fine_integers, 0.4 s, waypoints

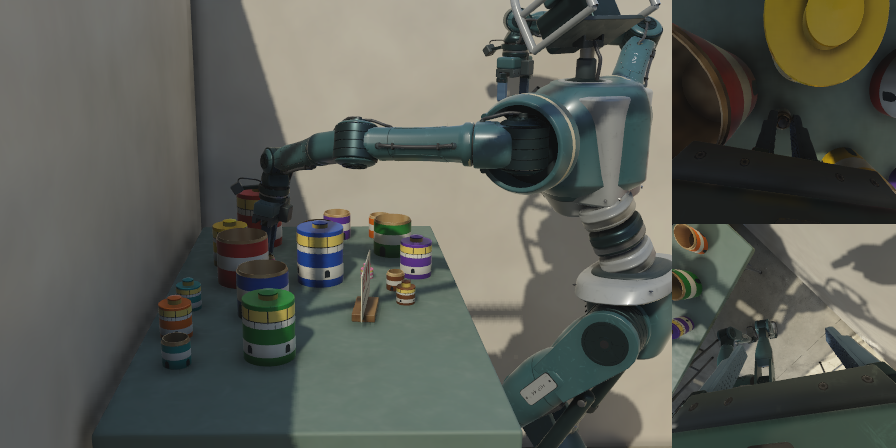R 339 -341 335, 0 0 -100, 0 -100 0, 110. L 652 251 45, 15 5 -99, 34 -94 0, 19. Base. Camera -565 1591 602, 58 -77 -27, -80 -60 0
33938,-34050,33504,-31415,0,-3,11000,65154,25128,4483,-30631,-5376,-2417,1899,0,0,0

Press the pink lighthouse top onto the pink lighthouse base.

33941,-34047,33501,-31415,0,-1,11000,65135,25145,4858,-30626,-5367,-2412,2723,-7,-1,1
